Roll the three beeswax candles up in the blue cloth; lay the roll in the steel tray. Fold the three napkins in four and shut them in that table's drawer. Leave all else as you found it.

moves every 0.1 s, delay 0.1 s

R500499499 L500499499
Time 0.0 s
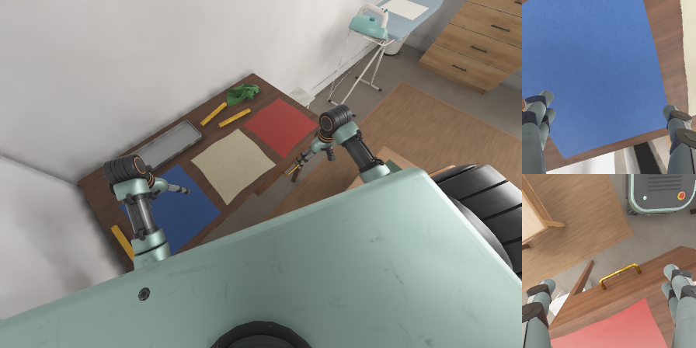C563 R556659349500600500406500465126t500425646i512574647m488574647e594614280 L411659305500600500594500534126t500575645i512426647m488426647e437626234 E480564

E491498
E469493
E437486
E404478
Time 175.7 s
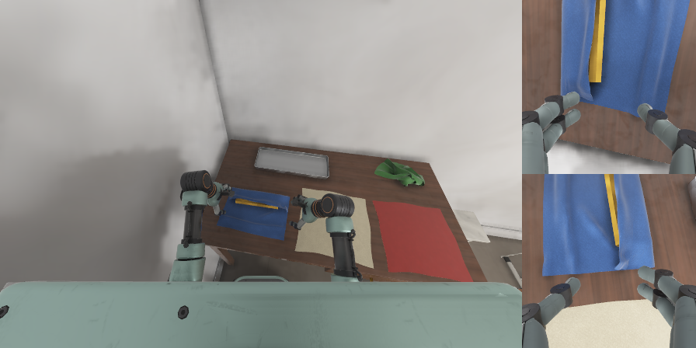C554 R534669322463589527525481595069t500456645i512543646m488543647e553629227 L461669334520596518487521403069t500544645i512457646m488457647e452628246 E500555

hold
hold
hold
R498499504t500492500i500508500m500508500 L503499503500500499500t500508500i500492500m500492500
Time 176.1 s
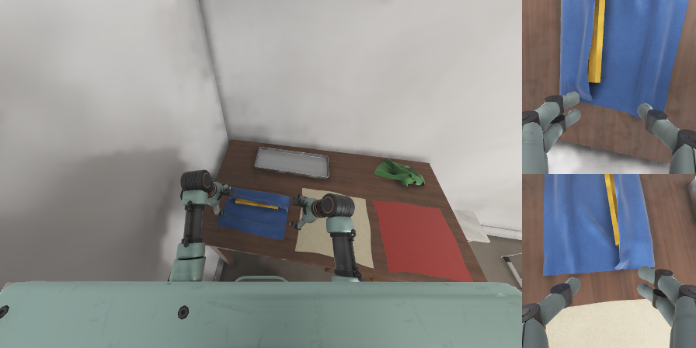C554 R534669322463589527525481595069t500456645i512543646m488543647e553629227 L461669334520596517487520403069t500544645i512457646m488457647e452628247 E500555

R495498509500500501500t500485500i500515500m500515500 L505498508500500498500t500516500i500485500m500485500
R494498512t500486500 L507498512500500498500t500514500
R493498514500500501500 L508498514499500497500
R493498515500500502500 L508497514499500497500
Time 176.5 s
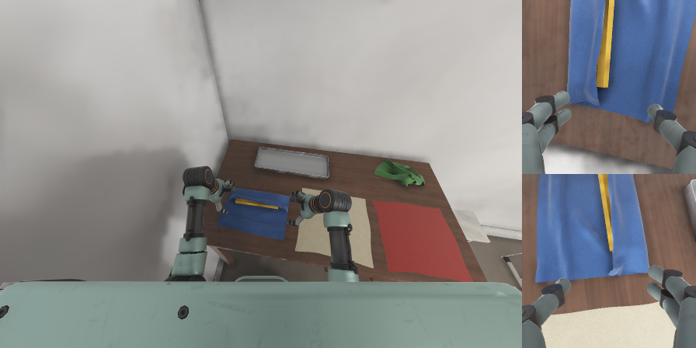C554 R531669327461588527525482595098t500442646i512557647m488557647e551629233 L465669339524596516487520403098t500558646i512443646m488443647e452627252 E500555

R493498515 L508497515499500497500
R493498515500499501500 L509497515499500497500
R492497516500499502500 L509497516500500497500
R493498516500500502500 L509498516500500497500
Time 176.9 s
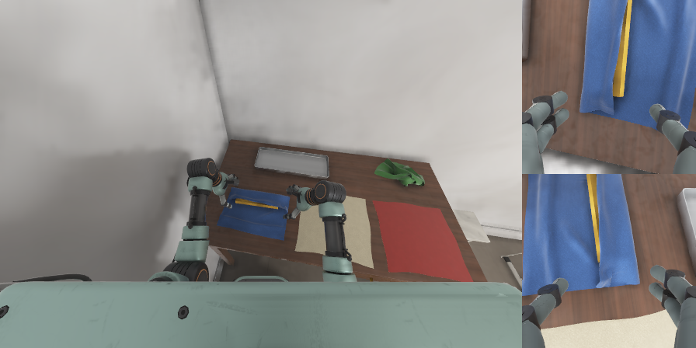C554 R528668334459587526525483595099t500441645i512557647m488557647e550629240 L468668347528595515488519403099t500559645i512442646m488443647e452626259 E500555

R494499516t500497500i500503500m500503500 L509499515499500497500t500503500i500497500m500497500
R494499515500500501500t500489500i500511500m500511500 L509499515t500511500i500489500m500488500
R494500515t500490501i500513500m500514500 L509500516500500498500t500510501i500487501m500486500
R494501516i500511500 L509501516500500498500i500489500
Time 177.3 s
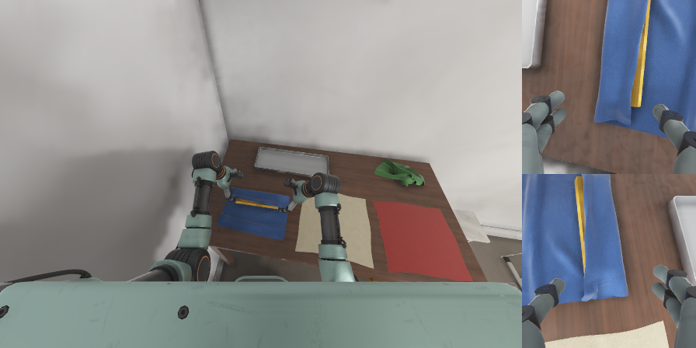C554 R525668343458587526525484595121t500431646i512569647m488570647e549628247 L473668355532594514489518402121t500569646i512431647m488430647e453623267 E500555

R493502516t500495500 L509502517499500498500t500506500
R494503516500500501500 L509502517499500498500t500504499
R494503517 L509503517500500498500
R495504516 L509504517500500498500
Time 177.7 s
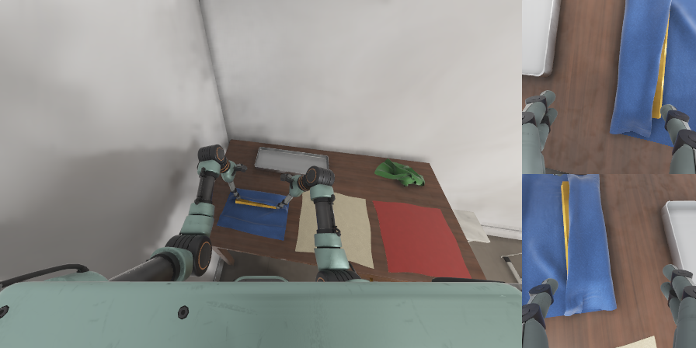C555 R522670349457586526525484595126t500427646i512572647m488572647e548627255 L477670362534593513489517402126t500573646i512428647m488428647e453619275 E500555

R495504515500500500500 L509503516500500498500
R495504514 L508503515500500498500
R495503513 L507503514500500498500
R496502511500500501500 L506502511500500498500
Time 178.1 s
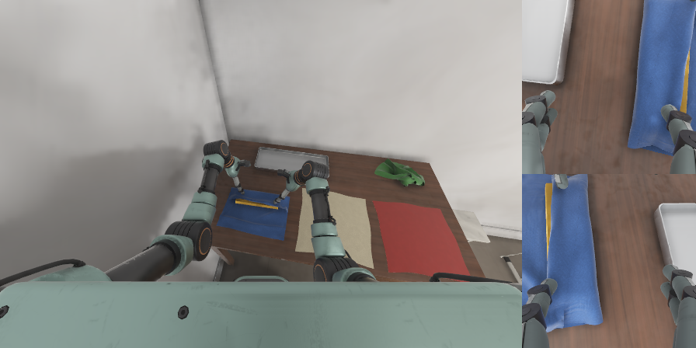C555 R520672357456586525525485596126t500427646i512572647m488572647e547625261 L481672369537592512489517402126t500573645i512428647m488428647e453615282 E500555

R497502509 L505501509
R498501504 L503500504
R499499500 L501499500
hold
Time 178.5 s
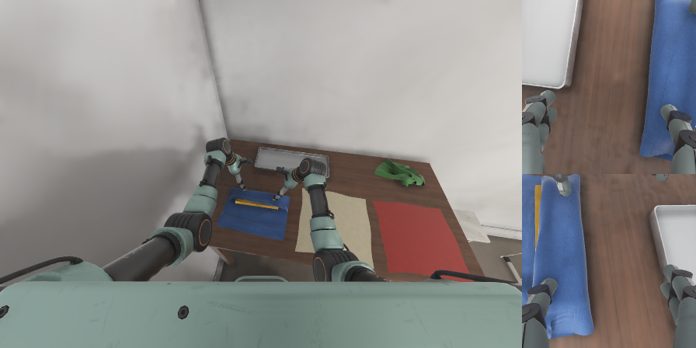C555 R519673358456586525525485596126t500427646i512572647m488572647e547624264 L482672371538592512490517402126t500573645i512428647m488428647e453613285 E500555

hold
R500501499 L500501499
R500503499 L500503500
R501503499500499500500 L500503500
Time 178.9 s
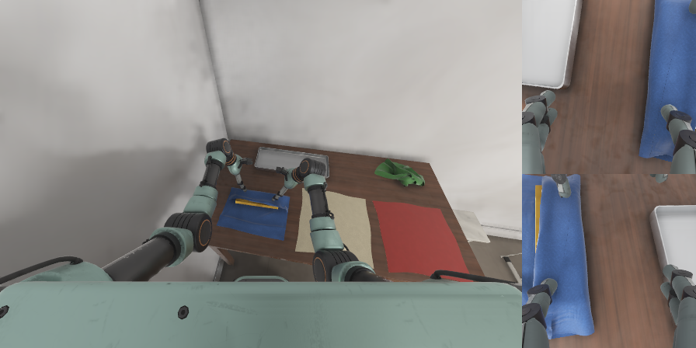C555 R519674358456586525525485596126t500427646i512572647m488572647e547624264 L482673372538592512490517402126t500573645i512428647m488428647e453613285 E500555

R501504499 L500503499499500500500
R500503499 L500503498
R500502499 L499503499
R500501499
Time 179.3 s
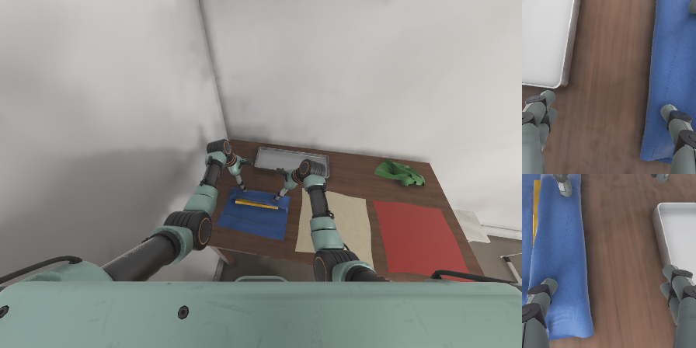C555 R519675358456586525524485596126t500427646i512572647m488572647e548624264 L482675371538592511490516402126t500573645i512428647m488428647e452612286 E500555

L500499499
hold
hold
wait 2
L500500499
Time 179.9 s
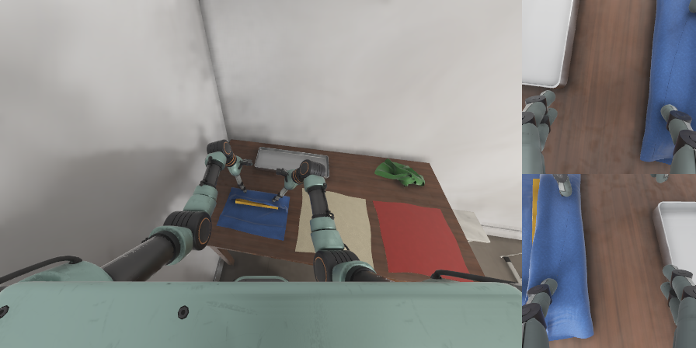C555 R519676358456586525524485596126t500427646i512572647m488572647e548624264 L482675371538592511490516402126t500573645i512428647m488428647e452612286 E500555

hold
R499500499
L500499499
hold
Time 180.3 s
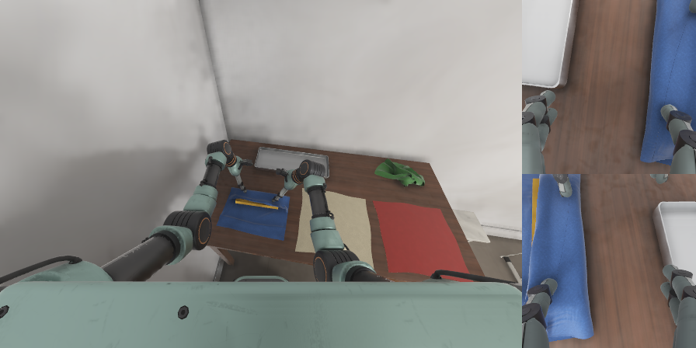C555 R519676359456586525524485596126t500427646i512572647m488572647e548624264 L482676371538592511490516402126t500573645i512428647m488428647e452612286 E500555

hold
R500500499 L501499499
L501500499
hold
hold
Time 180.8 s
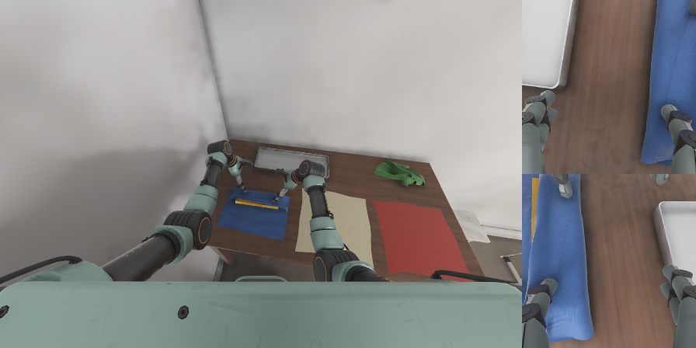C555 R519676359456586525524485596126t500427646i512572647m488572647e548624264 L482676372538592511490516402126t500573645i512428647m488428647e452612286 E500555

hold
R499499498 L499499497
R499500497 L499499495
R499500497 L499500494
R500499497t500499499 L500500493
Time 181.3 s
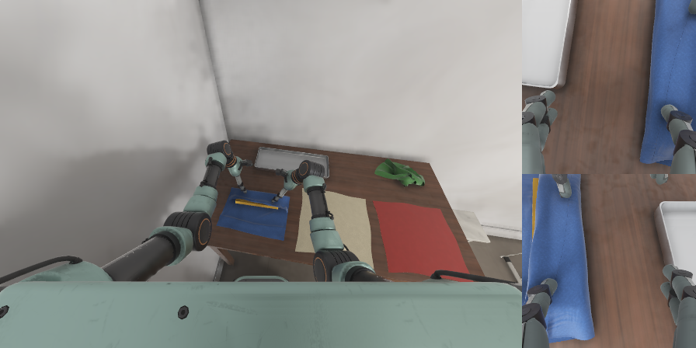C555 R519676358456586525524485596126t500427646i512572647m488572647e547624264 L482676370538592511490516402126t500573645i512428647m488428647e452613285 E500555

R500500496 L500500493
R499500496500500501500 L500500494
R499500497 L499499494
R500500497t500500501 L499500494
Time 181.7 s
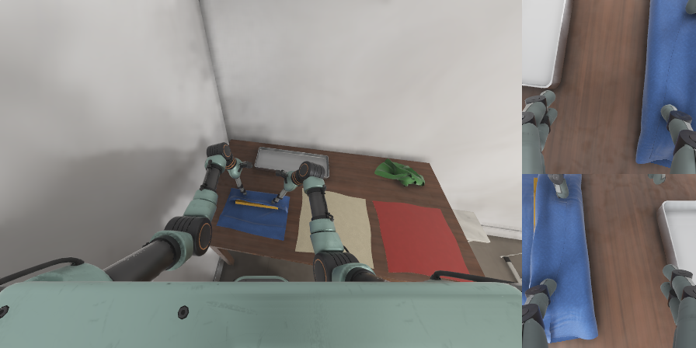C555 R518676357455586525525485596126t500426645i512572647m488572647e548625263 L482676368538592511490516402126t500573645i512428647m488428647e453615282 E500555

R500499496 L499500494
R499500496 L499500494
R499500497501501501500t500501500 L499500494
R500499497 L499500493t500501501
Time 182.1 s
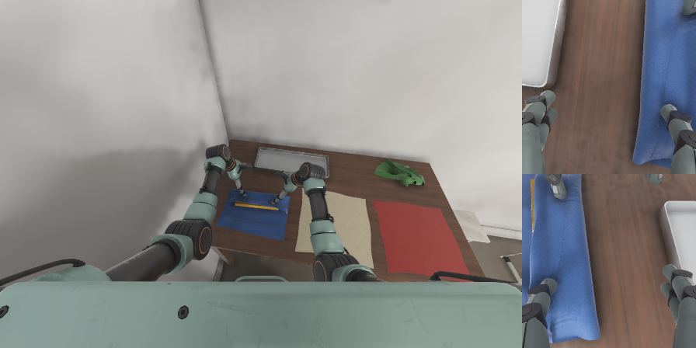C555 R518677356454585525525485596126t500427646i512572647m488572647e547625261 L481676366538592511490516402126t500573645i512428647m488428647e453616280 E500555

R500499497 L500500493
R499500497 L500501494
R499500496 L499500494
R499500496500500501500t500499500 L499500494t500500499
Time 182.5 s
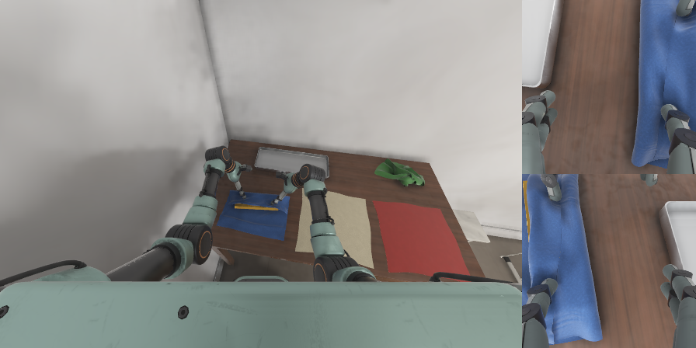C555 R518677355454585526526485595126t500428646i512572647m488572647e547626260 L481677364538592511490515402126t500573646i512428647m488428647e453618278 E500555

R499500496 L499499494501500500500
R500499497 L499499495
Lt500501499
L500499499
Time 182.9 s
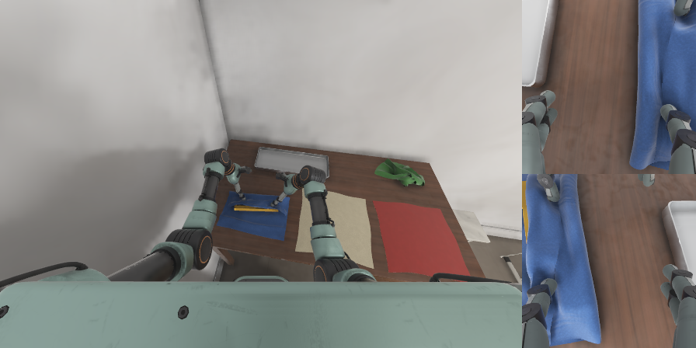C555 R518677354453585526526485596126t500427646i512572647m488572647e547626259 L481677362538592511490516402126t500573646i512428647m488428647e453619276 E500555

L500499499
hold
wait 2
R500496498t500503500i500497500m500497500 L499496499t500497500i500503500m500503500
R501493498t500505500i500495500m500495500 L498493498t500495500i500505500m500505500
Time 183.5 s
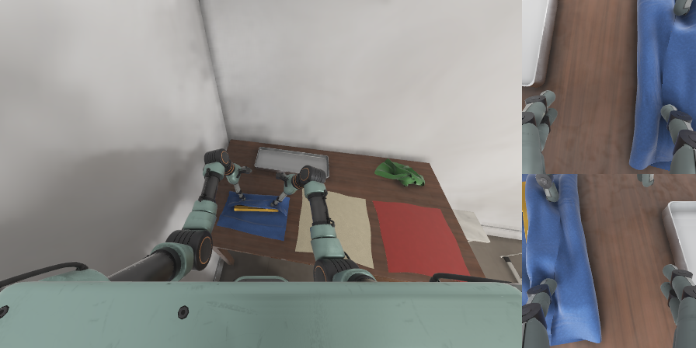C555 R518677354453585526526485596126t500427646i512572647m488572647e547626259 L481677362538592511490516402126t500573645i512428647m488428647e453619276 E500555

R501491498m500495500 L497492498i500505500
R502491497t500502501i500498501m500498501 L497491498t500496502i500502501m500502501
R501493497t500513503i500490502m500490502 L498492498t500486503i500510502m500510502
R501495497t500505500i500495500m500495500 L498495498t500498501i500503501m500502501
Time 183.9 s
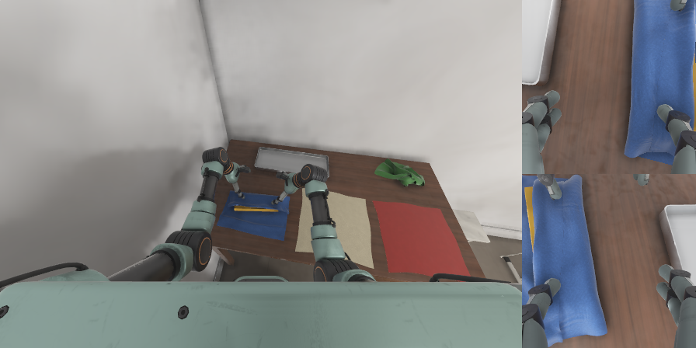C555 R519673353453585526526485595118t500432646i512567647m488567647e547626258 L480673361538592511490516402117t500567646i512433647m488433647e453619275 E500555

R501497496t500508499i500491499m500491499 L498497497t500490502i500510502m500509502
R501498496t500505498i500493499m500492499 L499498496499501500500t500501497i500502498m500501498
R501499495t500506499i500491499m500491499 L499499495t500494498i500507498m500506498
R501500494500499500500t500506499i500490499m500490499 L499499494t500495498i500506498m500505498
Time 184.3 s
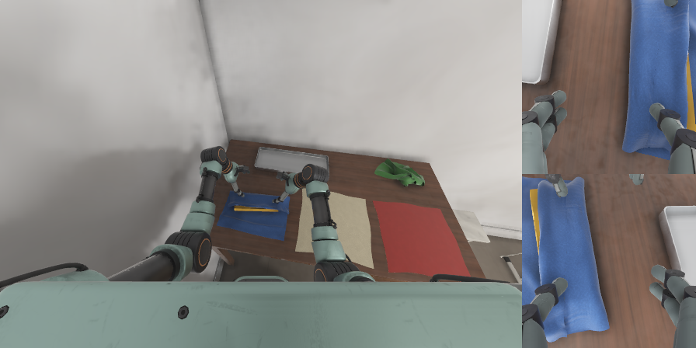C555 R519672352453585526526485595096t500442646i512556647m488555647e547626257 L479672360538592510489515402101t500559647i512442648m488441648e453620275 E500555

R501500493t500507500i500489500m500489500 L498500492499500500500t500492499i500510499m500509499
R500499493t500507500i500488500m500488500 L498500492t500493500i500511500m500511500
R500499492499500500500t500507500i500488500m500488500 L498499492499500500500t500493500i500512500m500512500
R500500492t500507500i500488500m500489500 L498499492t500494500i500512500m500512500
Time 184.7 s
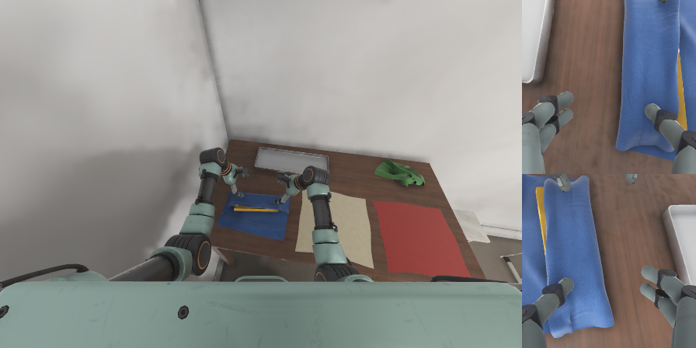C555 R519673349453585525525485596076t500450646i512543647m488542647e547627255 L478673357538592509489514402082t500551646i512453647m488451647e452621272 E500555

R500500492t500508500i500495500m500495500 L498500491t500494500i500512500m500512500
R500499491t500508500i500495500m500496500 L498500490499501500500t500494500i500505500m500511500
R500499490500499501500t500509500 L498499489t500493500i500505500m500505500
R500500490t500505499i500494499m500494499 L498500489t500492500m500504500
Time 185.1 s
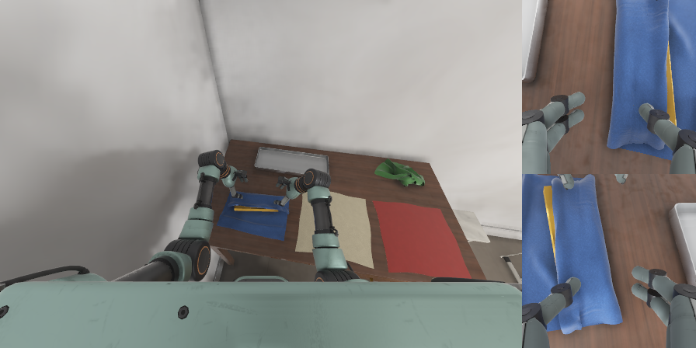C555 R519673346453585524525486596058t500459646i512535647m488535647e547627251 L477673354538592508488513402062t500544646i512464647m488465647e452622269 E500555

R500500490t500515497i500486498m500486498 L498500490t500495499i500505499m500505499
R500500490t500503500i500499500m500499500 L498500490499500500500t500482497i500516497m500516497
R500500491i500504501m500504501 L498500489t500498500i500501500m500501500
R499500491499500500500 L498500489t500499501i500497501m500496501
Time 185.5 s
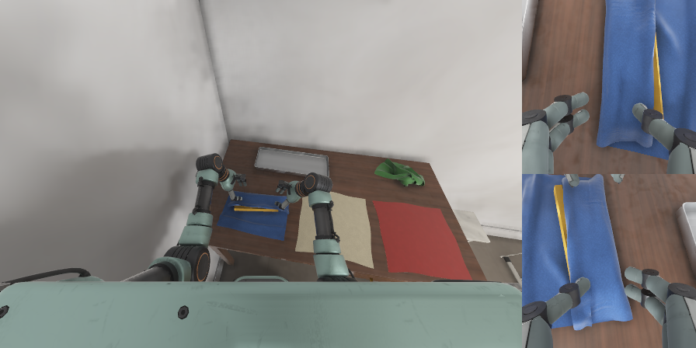C554 R519673342452585524524486596042t500469645i512528646m488528646e547628248 L476673349538592507488512401040t500531644i512474645m488474645e452624265 E500555

R499500490 L498500489499501500500
R500499490 L498499490
R500500491 L498500490i500498500
R500500491 L499500490
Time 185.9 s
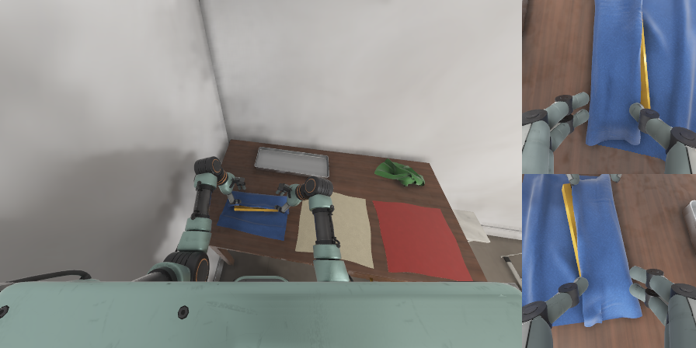C554 R519674338452585523524487596050t500466646i512533647m488533647e546628244 L475674345538592506487511401049t500534646i512468647m488467647e452625262 E500555

R500499492 L499500491
R499500492 L498500491499500501500
R499500493500499500500 L498499492
R500500494 L499499493
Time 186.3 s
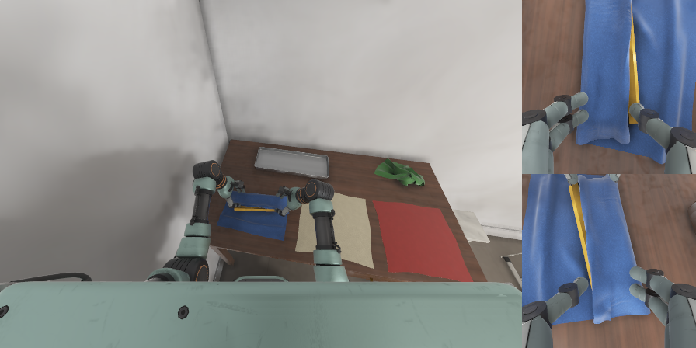C554 R519674335452585523524487596050t500466646i512533647m488533647e545628242 L475674341537593505487510401049t500534646i512467647m488467647e452626259 E500555

R501500494 L499500493
R500500494 L499500494
R500499496
hold
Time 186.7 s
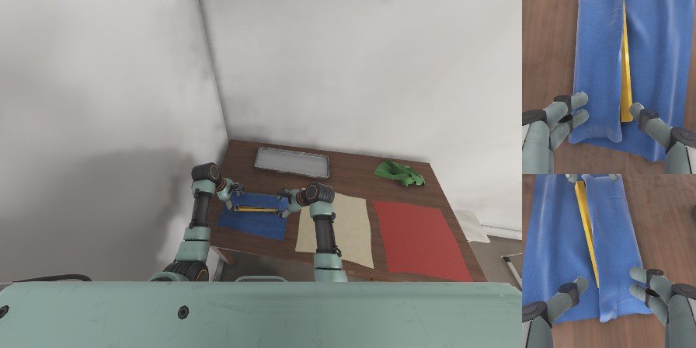C554 R519674333452585523523487596050t500466646i512533647m488533647e545628240 L474674339537593505487510401049t500534646i512467647m488467647e452626257 E500555

L500499499
hold
L500499499
R502499499499500500500 L498499500
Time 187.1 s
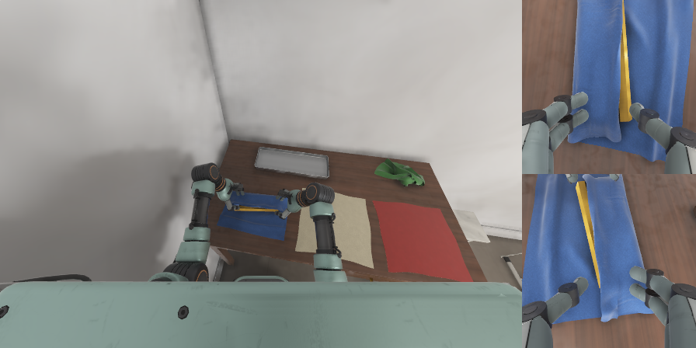C554 R519674333452585523524487596050t500466646i512533647m488533647e545628240 L474674339537593505487510401049t500534646i512467647m488467647e452626257 E500555

R504500499499500499500 L496500500499500501500
R504500499499500499500 L494500500499501502500
R504500498499499499500 L494500500500501503500
R504500498499499499500 L495500500
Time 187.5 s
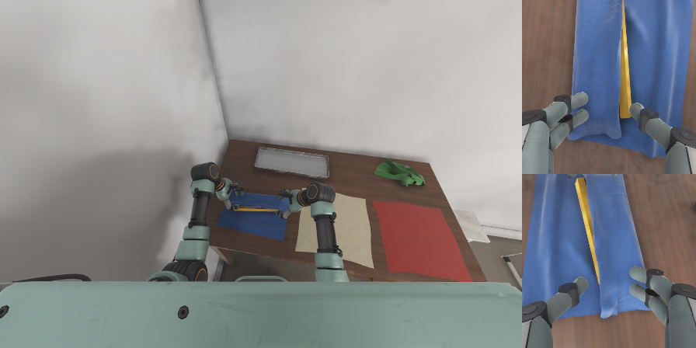C554 R521674333453586521523489597050t500466646i512533647m488533647e547629241 L472674339535594504486509401049t500534646i512467647m488467647e451626258 E500555

R504499498 L495499500499500502500
R504499499499500499500 L494500500499500502500
R504500499 L495500500500500502500
R504500499499500499500 L495500500500500502500
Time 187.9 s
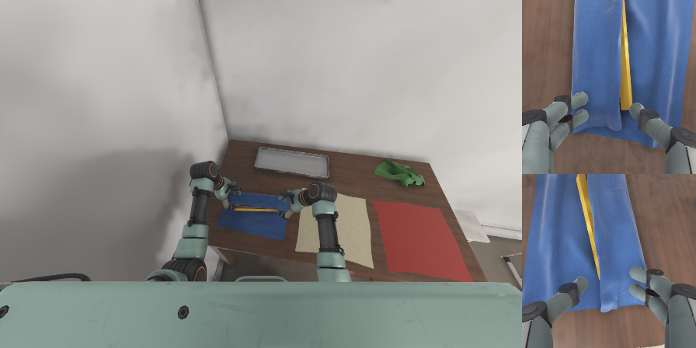C554 R522674332454587520522490597050t500466646i512533647m488533647e548629241 L470675340532595503486508401049t500534646i512467647m488467647e450626259 E500555

R504500498 L495499500499500502500
R504500498499499499500 L495500500499501502500
R504500498499499499500 L495500500500501502500
R504500499499500499500 L495500500500500503500
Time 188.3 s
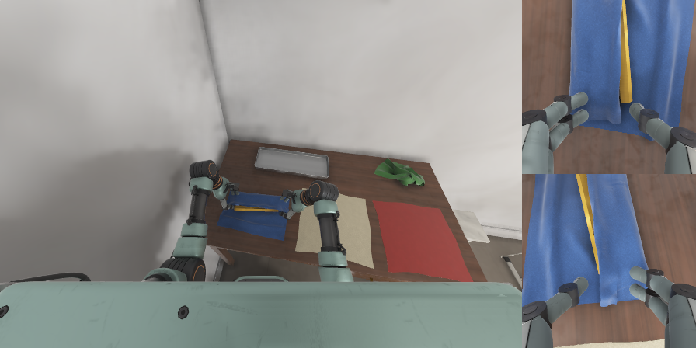C554 R524675332455588518521491597050t500466646i512533647m488533647e550629242 L467675340529596502485506401049t500534646i512467647m488467647e450626260 E500555

R505500499499500499500 L495500500500500503500
R505500499499499499500 L495500500499500502500
R504500499498499498500 L495500500499501503500
R503501499497499498500 L495501500499501505500
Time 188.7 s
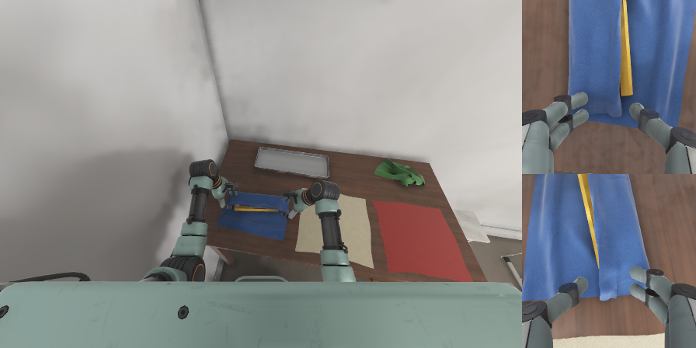C554 R526675332457589516520493598050t500466646i512533647m488533647e551629243 L465675341525597501484505401049t500534646i512467647m488467647e449626261 E500555

R502503499 L497503500
R501504499 L499504500
R500504499 L500504499
R500504499 L500504499
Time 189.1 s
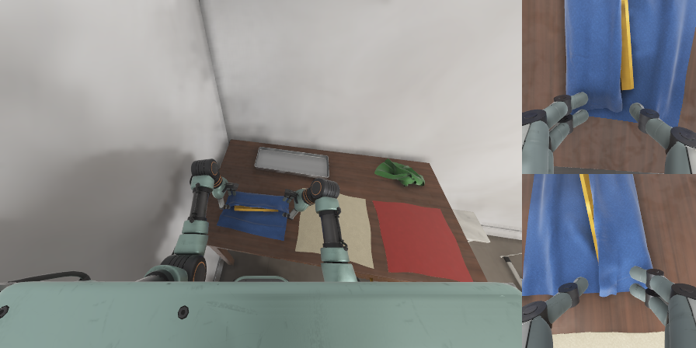C555 R527677332458590514520494598050t500466646i512533647m488533647e551629244 L464677341522598500483503401049t500534646i512467647m488467647e450625262 E500555

R500505499 L500505499
R500505499 L500505500
R500505499 L500505499
R500505499 L500504499
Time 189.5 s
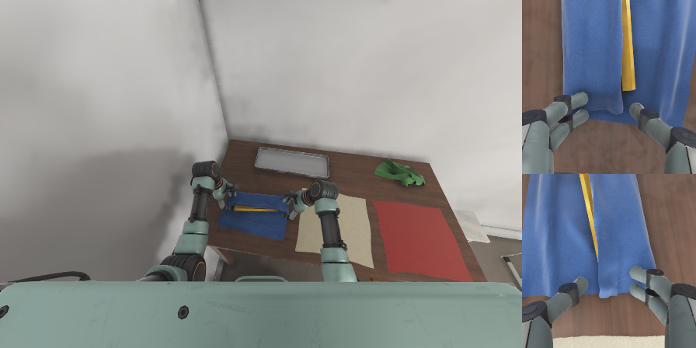C554 R527680332458590514520494598050t500466646i512533647m488533647e552629244 L464680341522598500483503401049t500534646i512467647m488467647e450625261 E500555

R500504500 L500505499
R500504500 L500504500
L500502500
R500500499 L500500499
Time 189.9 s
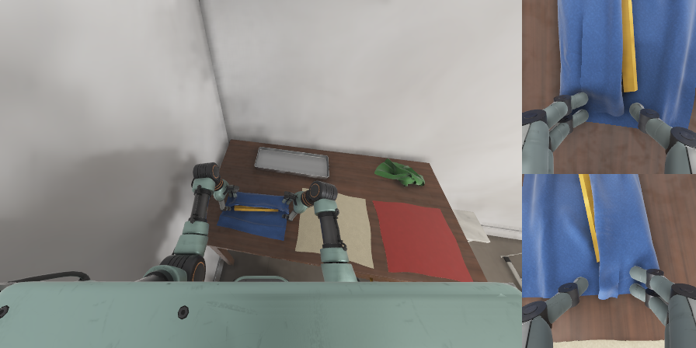C554 R527682332458590514520495598050t500466646i512533647m488533647e552629244 L464682341522598500484503401049t500534646i512467647m488467647e450625262 E500555

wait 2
Rt500503500i500497500m500497500 Lt500497500i500503500m500503500
Rt500504499i500497499m500497499 Lt500496499
R499499498t500503500i500497500m500497500 L501500498t500496500i500503500m500503500
R499499498501500499500t500503500i500497500m500497500 Lt500497500m500502500
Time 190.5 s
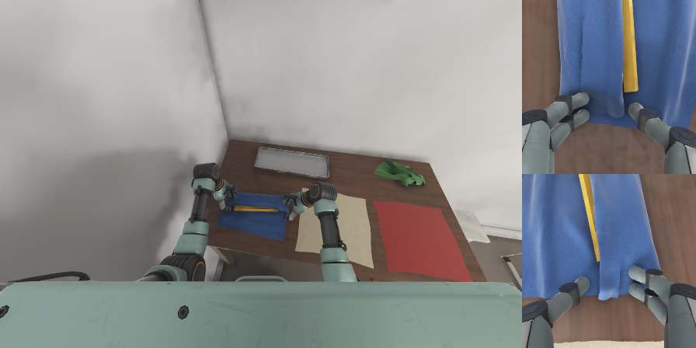C555 R527682332458590514520494598044t500469645i512530646m488530646e552629244 L464682341522598500484503401044t500530645i512469647m488470647e450625261 E500555

Rt500508498i500494499m500494499 Lt500492498i500506499m500506499
Rt500505500i500495500m500495500 L500499498t500495500i500505500m500505500
R500500499t500504500i500495500m500495500 Lt500496500i500505500m500505500
Rt500503501i500496501m500496501 Lt500497501i500504500m500505500
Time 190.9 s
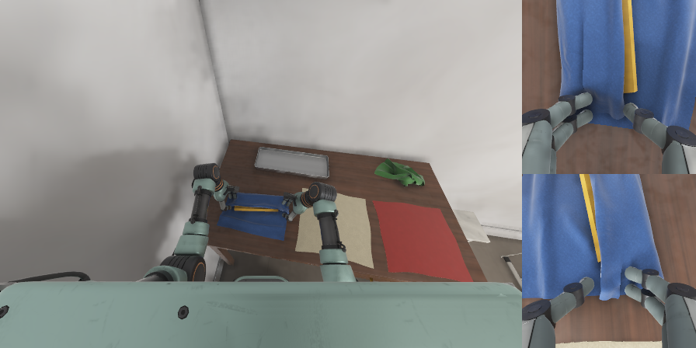C554 R527682332458590514520493598034t500475645i512526646m488526646e551629243 L464682341522598500484504401034t500525645i512474646m488474646e450626261 E500555

R499499498t500504500i500496500m500496500 Lt500497500i500504500m500505500
R499499498t500501500i500499500m500499500 L500500498t500495500i500504500m500505500
Rt500507498i500494498m500494498 Li500504500m500505500
R500499499501501500500t500504500i500495500m500495500 L501499498501500500500t500496500i500504500m500505500
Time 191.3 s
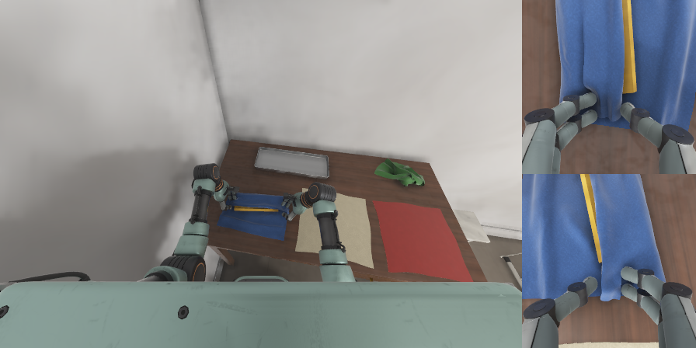C554 R527682331458590514520493598028t500477645i512522646m488522646e551629243 L464682340522598500484503401025t500521645i512478646m488480647e450626261 E500555

Lt500497500i500504500m500504500
R499499498t500502501i500497501m500497501 L500499498t500496500i500504500m500505500
Rt500503501i500496501m500496501 Lt500496500i500505500
Rt500504500i500495500m500495500 L500500498t500496500i500505500m500505500
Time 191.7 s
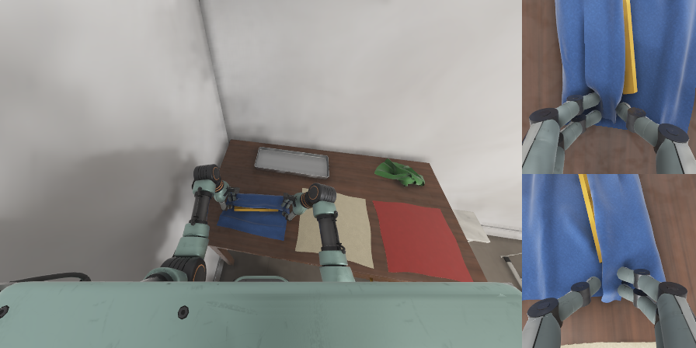C554 R526682331458590515521493598018t500482645i512517647m488517647e550629242 L464682340522598501484504401016t500516645i512482646m488485647e450626260 E500555

R500500499t500504500i500495500m500495500 L501500498500499499500t500496500i500505500
Rt500505500i500494500m500494500 Lt500496500i500505500m500505500
Rt500504500i500495500m500495500 Lt500496500i500505500m500505500
R500499498501500500500t500504500i500494500m500494500 Lt500495500i500505500m500505500
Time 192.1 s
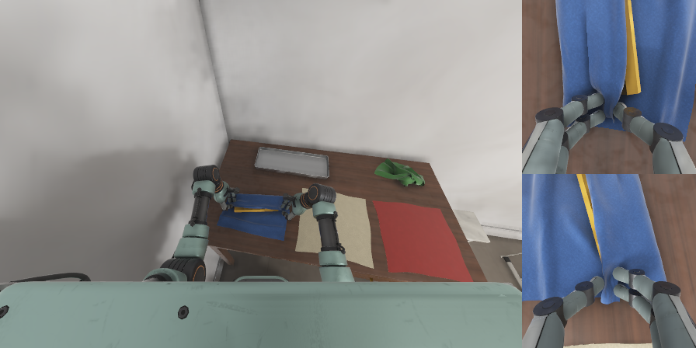C554 R526682331458590516521493598005t500488645i512510647m488511647e550629242 L465683340523597501485504401006t500512646i512487647m488490647e450626260 E500555

Rt500505500i500494499m500494499 Lt500495500i500506500m500506500
R499499499i500494499m500494499 Lt500495500i500506500m500506500
Rt500505500i500495500m500494500 Lt500495500i500507500m500506500
Rt500505500i500495500 Lt500494499i500507499m500506499
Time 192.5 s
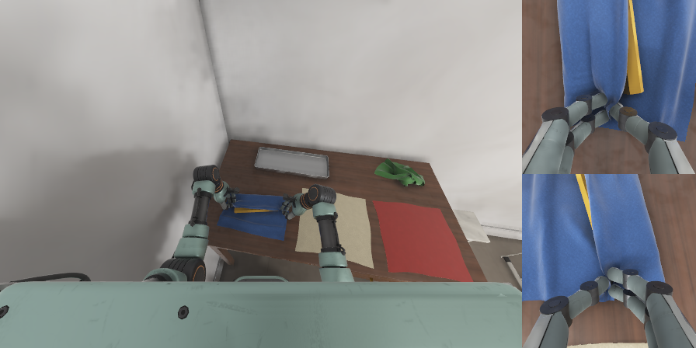C554 R526682331458590516521492597000t500492646i512505646m488505646e550629242 L465683340523597501484504401000t500508646i512491648m488495647e450626260 E500555

Rt500506500m500495500 Lt500494499i500508499
Rt500504498i500497498m500497498 Lt500493497i500506497m500507497
Rt500511495i500491496m500491496 Lt500487494i500511495m500512495
Rt500517491i500486493m500486493 Lt500481490i500516492m500516492
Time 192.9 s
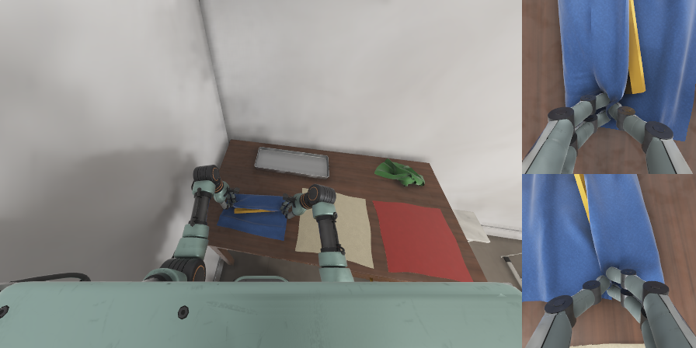C554 R526682331458590516521492597000t500493646i512505647m488504647e550629242 L465683340523597501484504401000t500507647i512494648m488496648e450626260 E500555

Rt500519490i500484493m500484493 Lt500481490m500516492
R500498499 L500498499
R501496499m500485493 L500496499
R501494500 L500495499
R501494500500500501500 L499494500
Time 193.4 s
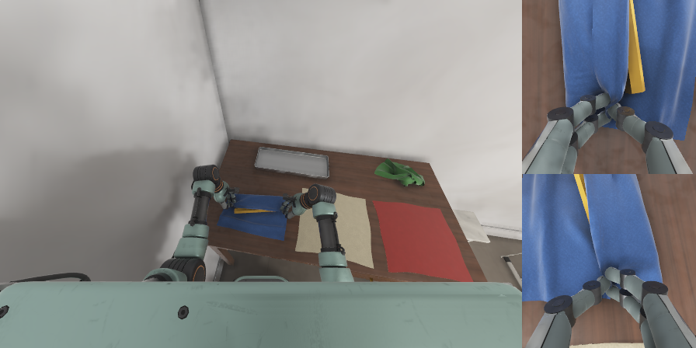C554 R526681331458590516521492597000t500493646i512504647m488503647e550629242 L465682340523597501484504401000t500506646i512494648m488497648e450626260 E500555

R501493500 L499493500
R501492500500500501500 L499492500
R501492500 L499492500
R501493499500500501500 L499492500
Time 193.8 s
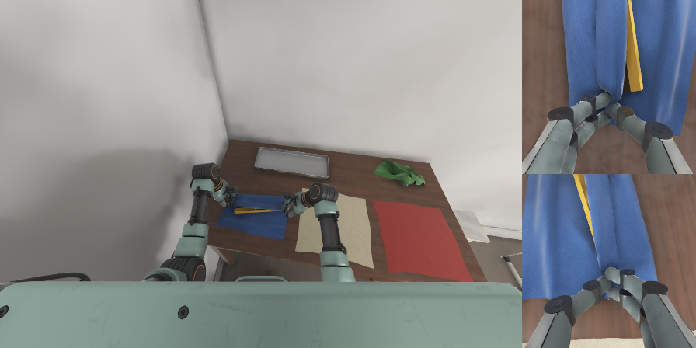C554 R527678331457589516521492597000t500493646i512504647m488503647e551629242 L464679340523597501485504401000t500506646i512494648m488497648e450626260 E500555

R501493499 L499493500
R501494500501500501500 L500494500
R501496500 L500496500
hold
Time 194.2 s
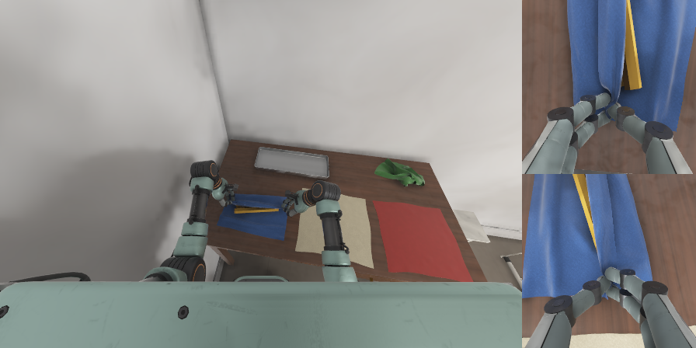C554 R527676331456588517521492597000t500493646i512504647m488503647e552629242 L464677340523597501484504401000t500506646i512494648m488497648e450626261 E500555

R500499499
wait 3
R500495502499499500500 L500495502501500500500
R501491506 L501490505
R501489508499499500500 L502488507
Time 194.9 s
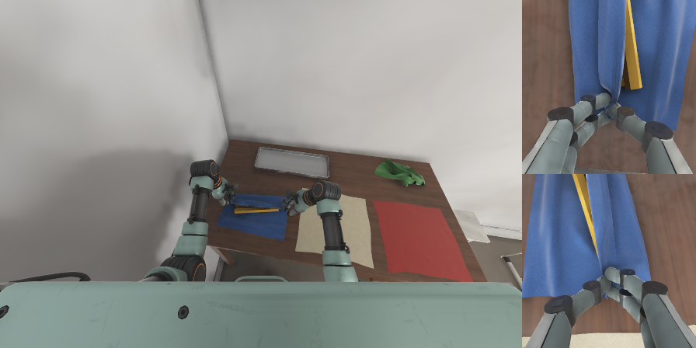C554 R527675332456588516520493598000t500493646i512504647m488503647e552629244 L464675341523597502485505401000t500506646i512494648m488497648e450625262 E500555

R501489509498499500500 L503488508
R502488510 L503488510
R502489510499499500500 L502489510
R502490511499500498500 L502489511501501501500
